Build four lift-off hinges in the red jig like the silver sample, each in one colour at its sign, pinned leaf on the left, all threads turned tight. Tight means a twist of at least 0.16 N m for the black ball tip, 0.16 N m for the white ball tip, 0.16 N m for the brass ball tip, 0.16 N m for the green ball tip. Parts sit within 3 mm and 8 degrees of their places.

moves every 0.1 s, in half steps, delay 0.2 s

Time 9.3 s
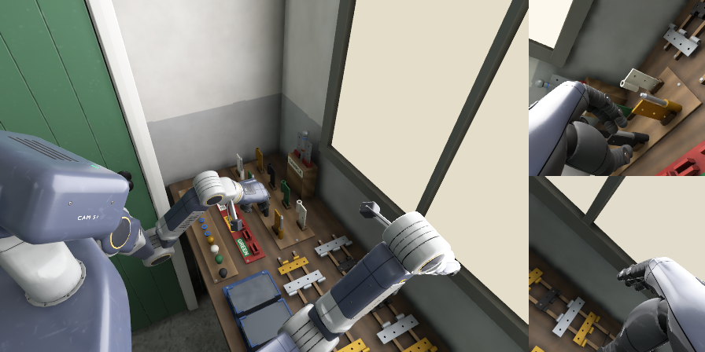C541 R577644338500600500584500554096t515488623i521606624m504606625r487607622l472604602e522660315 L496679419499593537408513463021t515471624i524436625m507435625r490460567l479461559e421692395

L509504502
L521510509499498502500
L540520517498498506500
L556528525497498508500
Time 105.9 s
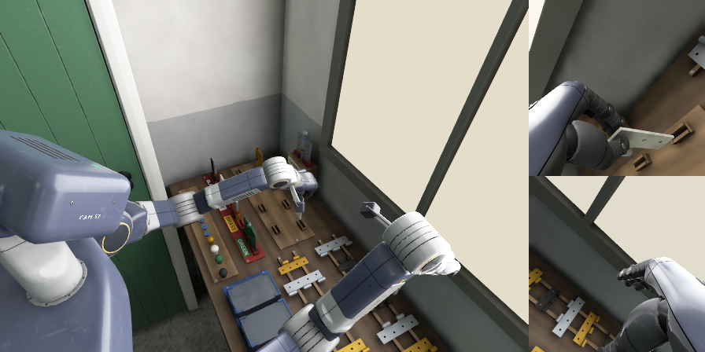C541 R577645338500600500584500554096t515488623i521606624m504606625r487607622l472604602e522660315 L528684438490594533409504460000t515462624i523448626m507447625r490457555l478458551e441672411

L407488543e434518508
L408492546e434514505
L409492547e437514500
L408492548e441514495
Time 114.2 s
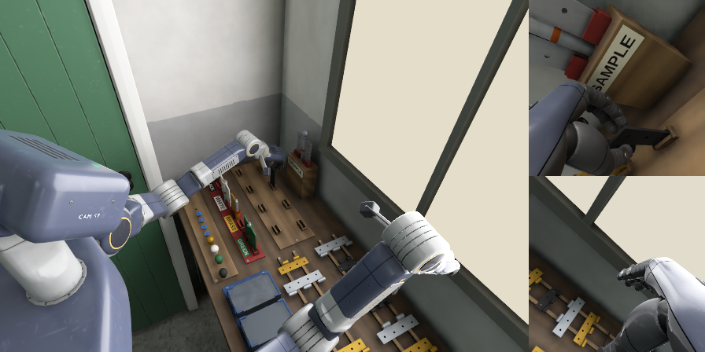C541 R577645339500600500584500554096t515488623i521606624m504606625r487607622l472604602e522660315 L512700487489594533409504459020t515471624i524436625m506435625r490460566l479461559e431669417

hold
L500498497t500497500i500503500m500504500
Lt500496500m500505500
Lt500496500i500504500m500505500
Lt500496500i500504500m500505500
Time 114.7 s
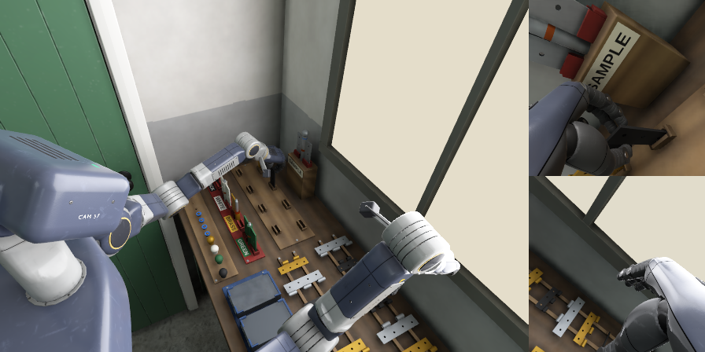C541 R577645338500600500584500554096t515488623i521606624m504606625r487607622l472604602e522660315 L512700487489594533409504459015t515468624i524438625m506439625r490460566l479461559e431669417

Lt500497500i500504500m500505500
Lt500497500i500504500m500505500
Lt500496500i500504500m500505500
Li500504500m500505500
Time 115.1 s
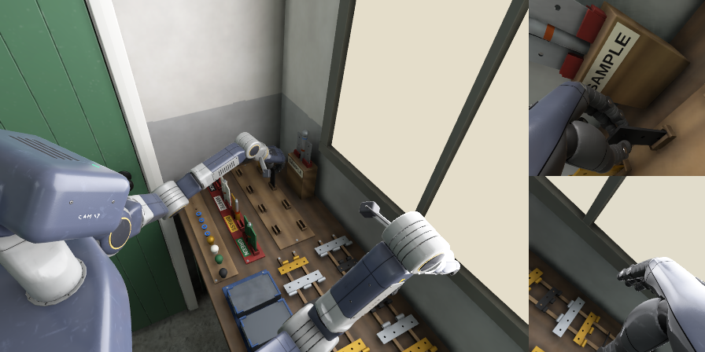C541 R577645338500600500584500554096t515488623i521606624m504606625r487607622l472604602e522660315 L512700487490594533409504459007t515465624i524442625m506444625r490460566l479461559e431669417

Lt500500501i500504500m500501499
Lt500501500i500504500m500500499
Lt500494498i499501499m499504498r500500499
Lt501486495i498503498m499508497r500500497l500500498
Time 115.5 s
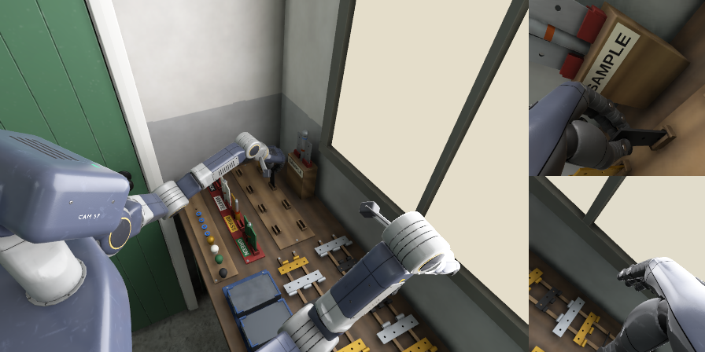C541 R577645338500600500584500554096t515488623i521606624m504606625r487607622l472604602e522660315 L512700487490594533409504459003t515464625i524447625m507447625r490460566l479461559e431669417

Lt502479492i498506497m499510496
Lt502479492i498508497m499510495r500500497l501500497
Lt502481493r500500497
Lm499511494r500500497l501499498
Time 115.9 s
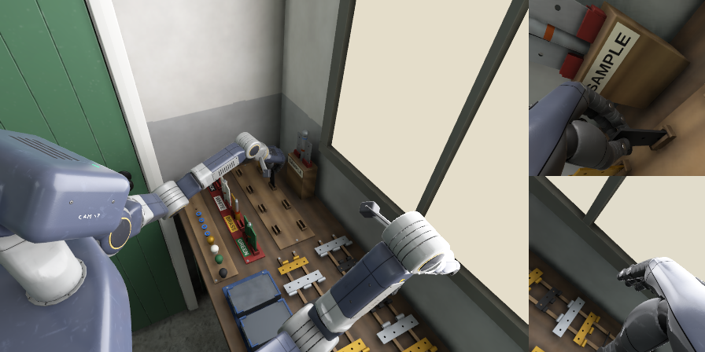C541 R577645339500600500584500554096t515488623i521606624m504606625r487607622l472604602e522660315 L512700487489594533409504460000t515461624i523447625m506448625r490460563l479461557e431669417

Lr500500497l500500498
Li499507497r500500497l500500498
hold
L500494497r500499497l500499498
L500482497
L500466497
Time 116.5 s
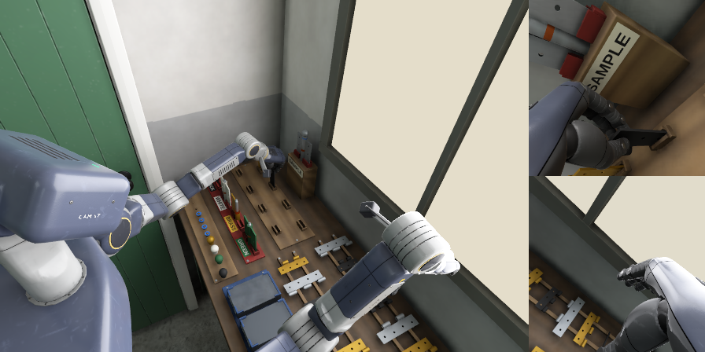C541 R577645338500600500584500554096t515488623i521606624m504606625r487607622l472604602e522660315 L512700487489594533409504460000t515462624i523447625m505448625r491460559l479460553e431669417

L498450496r499499499l500499499
L494440498
L480438503
L462446507r500498499l500499499
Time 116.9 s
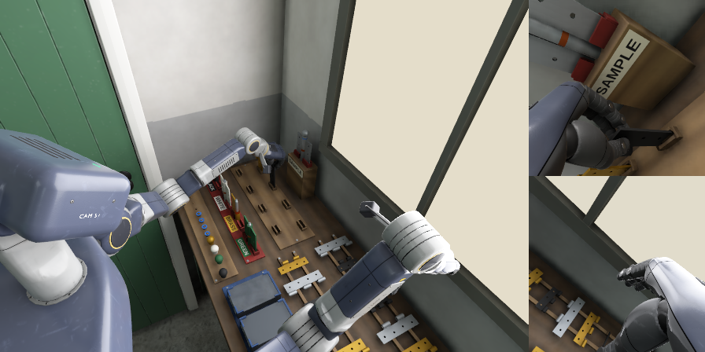C541 R577645339500600500584500554096t515488623i521606624m504606625r487607622l472604602e522660315 L512693487490594533409504460000t515462624i524447625m505448625r490459557l479459552e432666419

L433460509e457498510
L407472510e439510504
L393482499e430524492
L391486485
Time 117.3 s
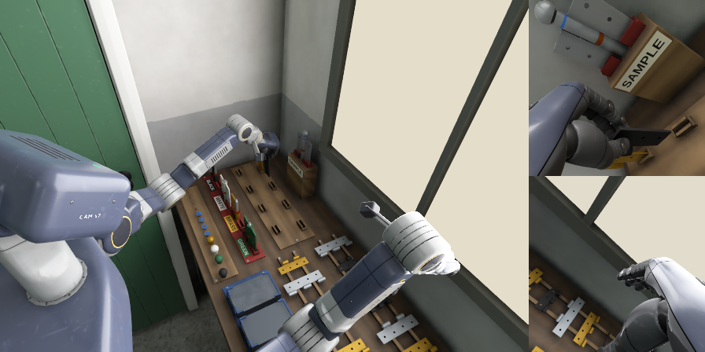C541 R577645339500600500584500554096t515488623i521606624m504606625r487607622l472604602e522660315 L498683490490594533409504459000t515462624i524447625m505448625r490457556l478458551e423666421

L390490479500500500500
L393494482
L396500494t501481492
L405506503
